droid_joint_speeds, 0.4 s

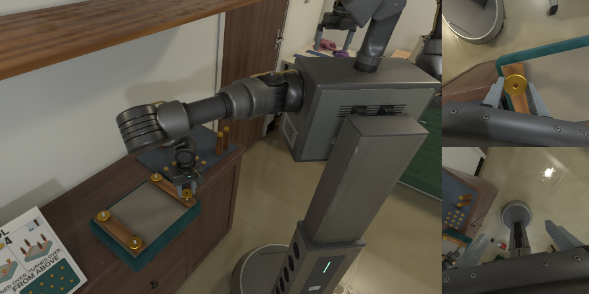R joints 159 8 -123 113 -40 55 -160, 381 -69 581, 0 0 -100, 0 -100 0, 110. L joints 85 117 -134 135 -50 -30 -66, 85 503 133, 0 0 -100, -31 95 0, 42. Torso joints 876. Base. Camera -652 525 970, 76 -14 -64, -14 -99 6

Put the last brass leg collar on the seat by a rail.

[0.00, 0.00, 0.00, 0.00, 0.00, 0.00, 0.00, 0.00, 0.06, -0.04, -0.14, -0.06, 0.09, -0.03, -0.05, 0.71, 0.000, 0.000, 0.000, 0.000]
